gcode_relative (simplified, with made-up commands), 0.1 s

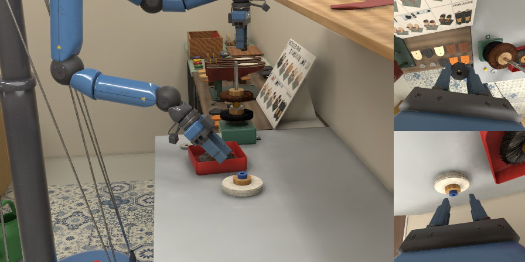R 429 -438 94, 60 -37 -71, 53 85 1, 46. L 679 77 308, 0 0 -100, -54 -84 0, 38. Base. Camera -56 -1913 682, 25 91 -32, 96 -28 -4

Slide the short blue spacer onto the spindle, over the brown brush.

T1 G91 G1 X-2.0 Y-4.4 Z-1.8 A0.0 B0.0 C-0.4 S46.3
T2 G91 G1 X0.0 Y0.0 Z0.0 A0.0 B0.0 C0.0 S28.5
